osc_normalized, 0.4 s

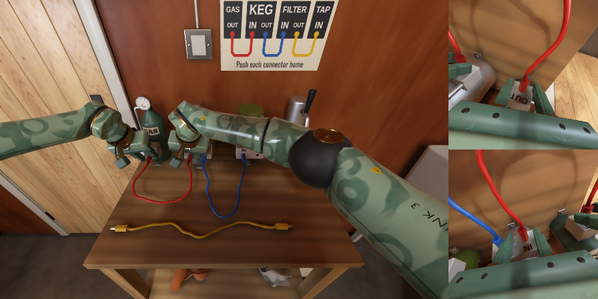R 635 120 85, 41 16 -90, 0 98 18, 40. L 635 262 84, 41 -17 -90, 0 98 -19, 40. Base. Head 0 38. Camera 179 0 472, 79 0 -62, 0 -100 0

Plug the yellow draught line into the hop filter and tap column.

[-0.260, -0.137, 0.147, -0.013, 0.016, -0.288, 0.27, -0.270, 0.002, 0.139, 0.016, 0.023, 0.281, 0.26, 0.000, 0.000, 0.000, 0.000, 0.000]
